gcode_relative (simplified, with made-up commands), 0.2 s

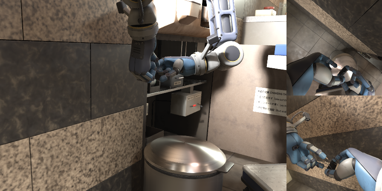R 758 -1 599, 69 56 -45, 68 -71 16, 13, tips 14 22 104, 14 57 105, 5 38 52, -9 36 47. L 777 25 613, -57 -67 -48, -44 -24 87, 19, tips 13 -16 105, 13 -58 106, 5 -37 62, -9 -34 56. Camera 885 635 680, -14 -97 -20, -99 14 3

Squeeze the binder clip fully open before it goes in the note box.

T1 G91 G1 X0.0 Y0.0 Z0.0 A0.0 B0.0 C0.0 S0.5
T2 G91 G1 X0.0 Y0.0 Z0.0 A0.0 B0.0 C0.0 S0.0
T2 M100 (thumb) 3.5 -30.9 -14.7
T2 M100 (index) 4.9 25.5 -16.3
T2 M100 (middle) 0.0 0.0 -2.3
T2 M100 (ring) 0.0 0.0 -2.8
